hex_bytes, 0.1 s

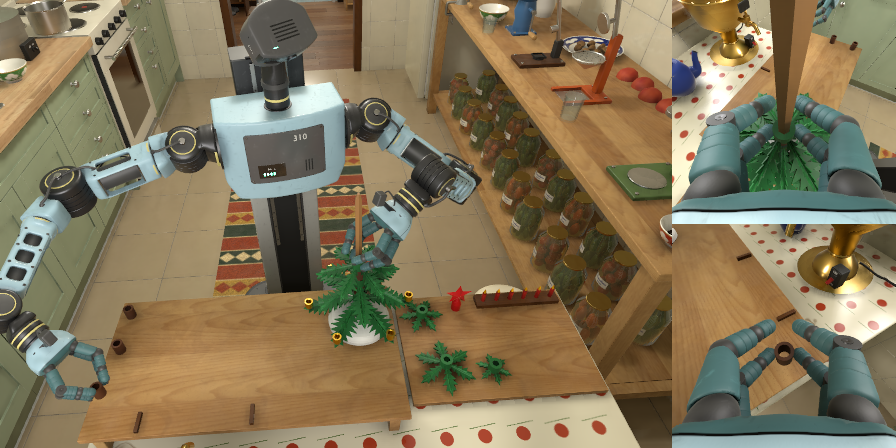R -479 808 446, 74 57 -36, -44 0 -90, 16, tips 19 -16 131, 19 16 131, -19 18 132, -19 -17 132. L 26 669 639, -70 55 -45, -54 0 84, 17, tips 19 17 131, 19 -17 131, -19 -18 131, -19 18 131. Base. Camera 948, -2 67 74, 100 2 0

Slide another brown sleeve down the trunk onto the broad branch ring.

8307D9804800800800DD280080080080080080080080080080080D7F3800800800800800800CEA80084D8008007B57FF8007B380D80084D80D800800800
